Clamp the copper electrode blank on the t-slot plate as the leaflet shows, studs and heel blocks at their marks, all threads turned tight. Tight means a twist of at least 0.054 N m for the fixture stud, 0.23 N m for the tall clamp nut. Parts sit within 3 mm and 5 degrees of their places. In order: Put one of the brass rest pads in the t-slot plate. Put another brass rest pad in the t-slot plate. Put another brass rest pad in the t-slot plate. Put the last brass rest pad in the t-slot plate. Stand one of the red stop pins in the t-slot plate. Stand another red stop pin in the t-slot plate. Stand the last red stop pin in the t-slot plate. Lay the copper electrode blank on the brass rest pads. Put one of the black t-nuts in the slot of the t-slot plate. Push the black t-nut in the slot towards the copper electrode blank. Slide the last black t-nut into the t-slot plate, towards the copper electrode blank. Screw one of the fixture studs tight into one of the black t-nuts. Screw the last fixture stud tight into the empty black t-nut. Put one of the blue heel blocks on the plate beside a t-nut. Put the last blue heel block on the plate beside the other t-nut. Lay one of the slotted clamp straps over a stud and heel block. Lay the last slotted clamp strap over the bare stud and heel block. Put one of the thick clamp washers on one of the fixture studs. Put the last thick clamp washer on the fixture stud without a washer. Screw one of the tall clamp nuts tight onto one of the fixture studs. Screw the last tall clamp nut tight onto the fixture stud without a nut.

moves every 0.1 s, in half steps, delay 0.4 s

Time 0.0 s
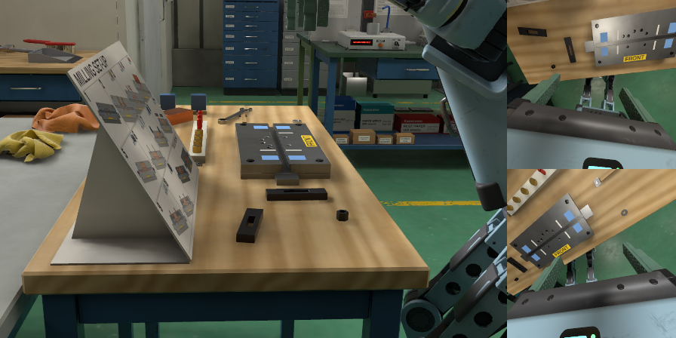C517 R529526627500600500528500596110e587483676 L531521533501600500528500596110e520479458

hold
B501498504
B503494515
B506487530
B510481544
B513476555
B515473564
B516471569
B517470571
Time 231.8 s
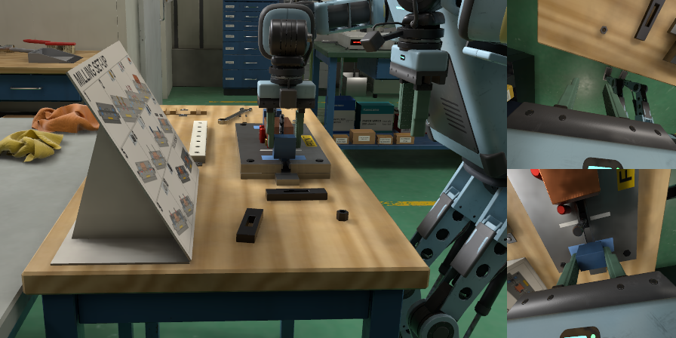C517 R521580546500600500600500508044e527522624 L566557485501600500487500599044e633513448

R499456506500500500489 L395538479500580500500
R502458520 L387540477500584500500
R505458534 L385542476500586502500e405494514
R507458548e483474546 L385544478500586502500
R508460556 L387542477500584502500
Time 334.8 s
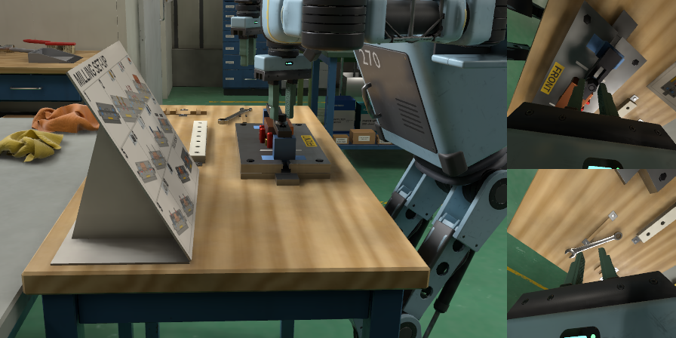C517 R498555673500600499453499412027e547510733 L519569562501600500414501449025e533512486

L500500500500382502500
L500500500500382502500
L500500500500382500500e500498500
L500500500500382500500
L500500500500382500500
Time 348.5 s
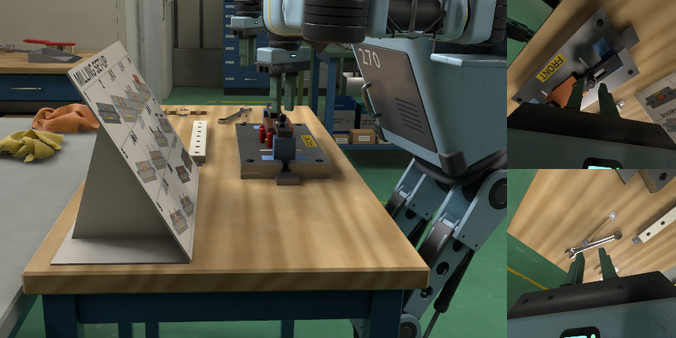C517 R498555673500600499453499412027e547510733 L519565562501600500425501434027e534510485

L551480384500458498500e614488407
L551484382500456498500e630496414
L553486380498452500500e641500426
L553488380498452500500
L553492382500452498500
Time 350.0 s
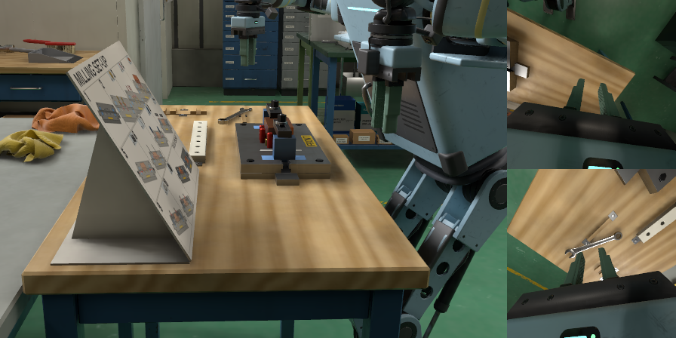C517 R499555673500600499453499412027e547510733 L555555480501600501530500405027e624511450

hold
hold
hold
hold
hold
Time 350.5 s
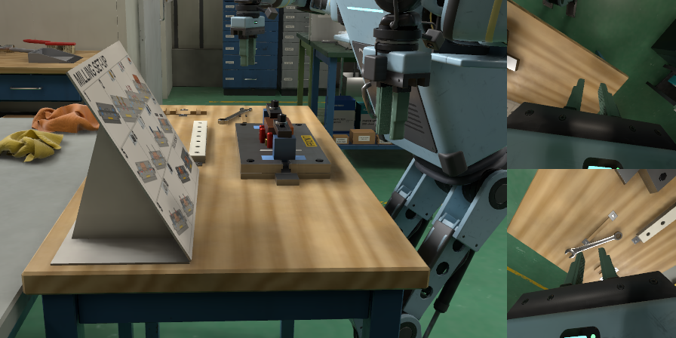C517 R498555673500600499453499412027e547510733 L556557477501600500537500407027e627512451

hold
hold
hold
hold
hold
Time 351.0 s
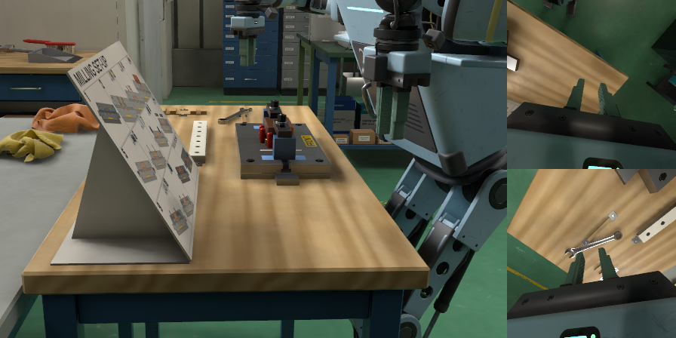C517 R498555673500600499453499412027e547510733 L556557477501600500537500407027e627512451

hold
hold
hold
hold
hold
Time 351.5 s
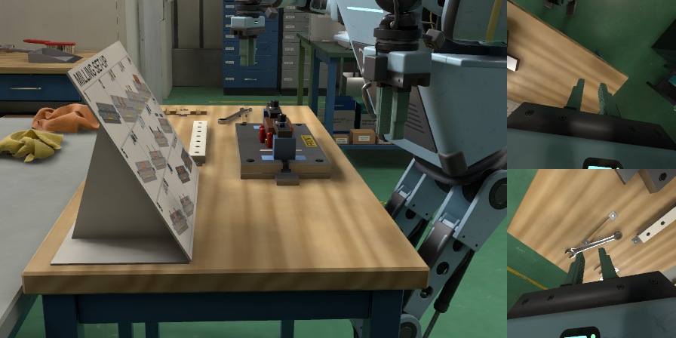C517 R498555673500600499453499412027e547510733 L556557477501600500537500407027e627512451

done
